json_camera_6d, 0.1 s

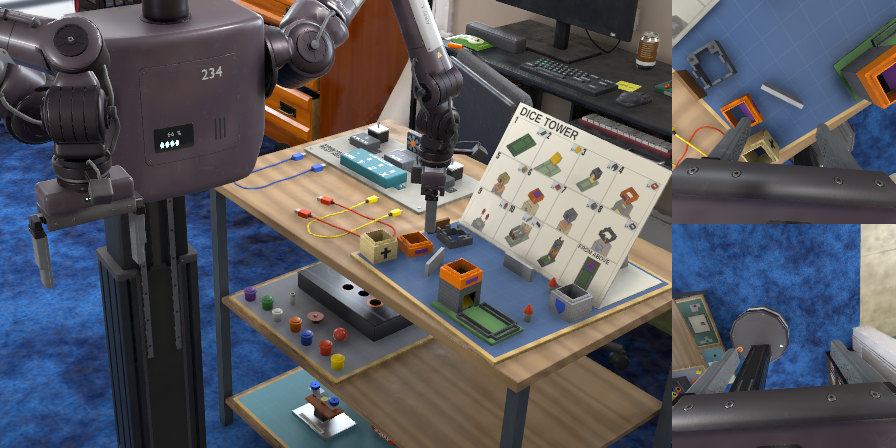R -312 52 1257, -2 88 48, -85 24 -48, 110. L 193 -16 1989, -2 88 47, -12 47 -88, 78. Base. Camera 1861, 2 -88 -48
{"right": {"position": [-0.312, 0.052, 1.257], "rotation": [0.531, 0.415, -0.739, -0.847, 0.237, -0.476], "gripper": 0.110}, "left": {"position": [0.193, -0.016, 1.989], "rotation": [0.993, 0.074, -0.096, -0.119, 0.466, -0.877], "gripper": 0.078}, "base": [0.000, 0.000, 0.000]}

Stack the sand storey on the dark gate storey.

{"right": {"position": [-0.312, 0.052, 1.258], "rotation": [0.531, 0.414, -0.739, -0.847, 0.237, -0.476], "gripper": 0.110}, "left": {"position": [0.156, -0.018, 2.019], "rotation": [0.993, -0.037, 0.112, 0.116, 0.471, -0.874], "gripper": 0.078}, "base": [0.000, 0.000, 0.000]}
